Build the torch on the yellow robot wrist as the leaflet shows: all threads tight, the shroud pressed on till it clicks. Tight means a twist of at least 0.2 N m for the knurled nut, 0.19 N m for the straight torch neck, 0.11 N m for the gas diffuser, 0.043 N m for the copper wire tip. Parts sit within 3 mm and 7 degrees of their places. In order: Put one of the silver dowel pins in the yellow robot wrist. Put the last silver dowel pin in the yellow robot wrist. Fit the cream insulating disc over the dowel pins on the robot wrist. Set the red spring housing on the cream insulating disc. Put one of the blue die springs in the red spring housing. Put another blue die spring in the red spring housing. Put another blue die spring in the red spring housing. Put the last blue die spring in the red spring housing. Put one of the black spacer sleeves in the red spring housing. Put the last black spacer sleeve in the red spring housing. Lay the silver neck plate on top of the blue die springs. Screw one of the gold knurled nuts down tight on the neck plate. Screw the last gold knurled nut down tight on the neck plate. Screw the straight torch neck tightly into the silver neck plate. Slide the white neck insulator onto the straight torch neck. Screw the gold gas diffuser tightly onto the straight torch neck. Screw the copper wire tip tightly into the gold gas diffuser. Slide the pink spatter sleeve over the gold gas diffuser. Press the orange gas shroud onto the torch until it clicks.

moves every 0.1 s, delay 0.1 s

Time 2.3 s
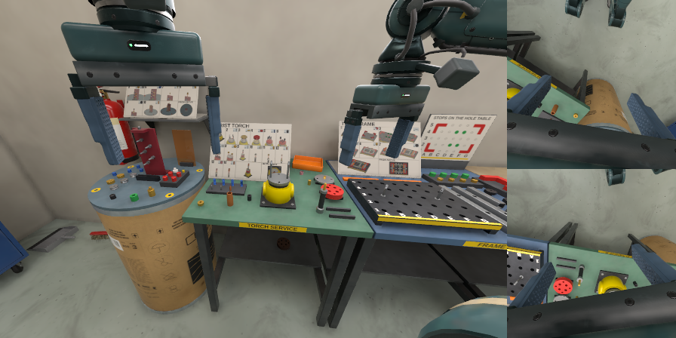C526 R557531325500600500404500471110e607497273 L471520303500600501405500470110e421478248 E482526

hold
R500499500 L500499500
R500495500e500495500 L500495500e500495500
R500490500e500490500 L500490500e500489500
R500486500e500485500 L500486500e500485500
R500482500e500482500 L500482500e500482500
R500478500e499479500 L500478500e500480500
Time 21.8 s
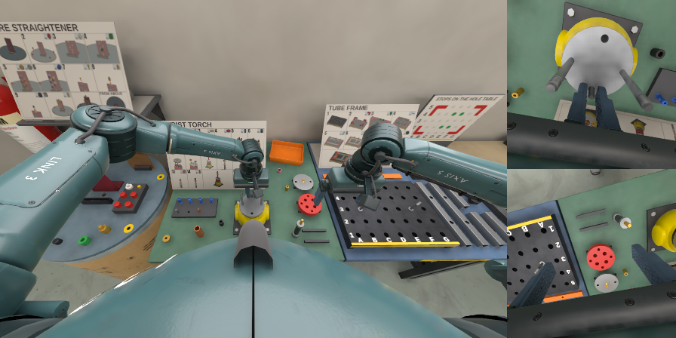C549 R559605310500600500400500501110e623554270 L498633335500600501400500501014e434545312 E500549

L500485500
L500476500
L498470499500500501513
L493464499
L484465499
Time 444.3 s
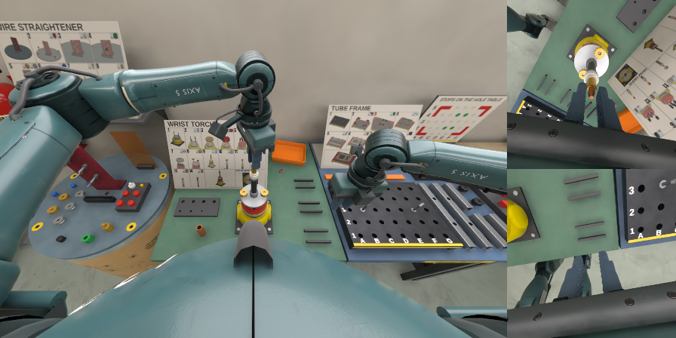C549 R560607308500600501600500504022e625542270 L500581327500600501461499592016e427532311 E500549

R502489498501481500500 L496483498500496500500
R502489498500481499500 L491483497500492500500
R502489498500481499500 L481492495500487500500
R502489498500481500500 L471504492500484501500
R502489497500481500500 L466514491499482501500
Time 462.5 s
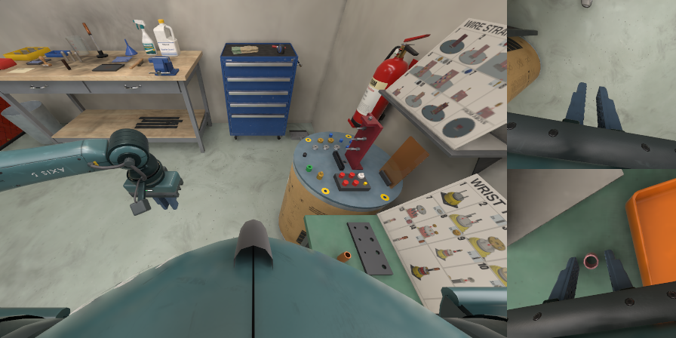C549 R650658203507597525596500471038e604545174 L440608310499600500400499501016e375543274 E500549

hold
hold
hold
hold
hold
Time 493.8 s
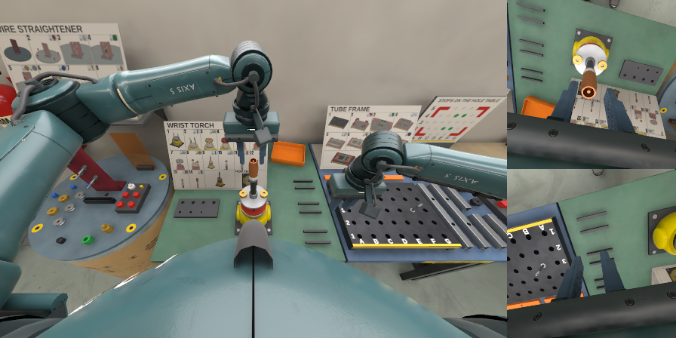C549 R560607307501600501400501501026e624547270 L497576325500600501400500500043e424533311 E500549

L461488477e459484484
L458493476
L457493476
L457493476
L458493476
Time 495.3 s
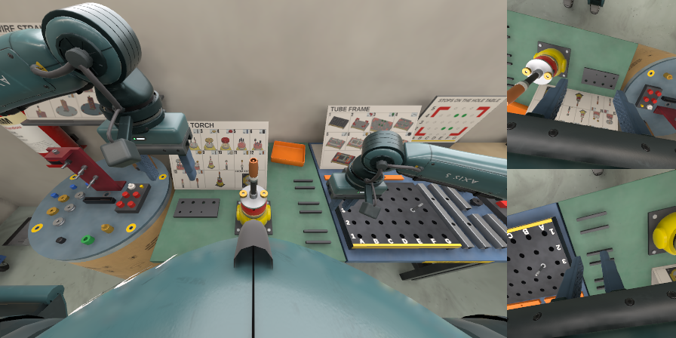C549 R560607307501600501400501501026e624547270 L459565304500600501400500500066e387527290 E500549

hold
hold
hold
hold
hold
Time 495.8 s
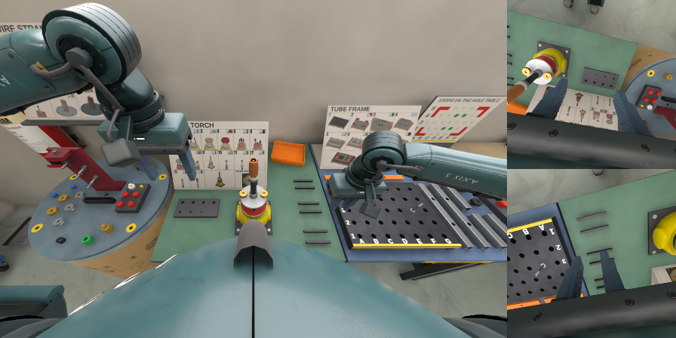C549 R560607307501600501400501501026e624547270 L459565304500600501400500500066e387527290 E500549

done
